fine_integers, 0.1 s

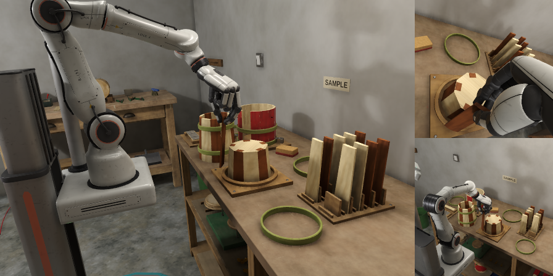R 471 10 231, -7 3 -100, 80 -59 -7, 4, tips 22 54 176, 34 79 178, 9 80 178, -14 61 80, -31 59 72. Base. Camera 126 -1004 494, 25 92 -30, 96 -29 -8
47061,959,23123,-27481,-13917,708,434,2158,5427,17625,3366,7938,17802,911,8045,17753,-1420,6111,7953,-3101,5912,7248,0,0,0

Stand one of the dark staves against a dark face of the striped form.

47310,674,23178,-27493,-13938,555,0,2351,6653,17225,3230,7224,17559,866,7504,17485,-1441,6155,7913,-3045,5906,7255,1,4,1
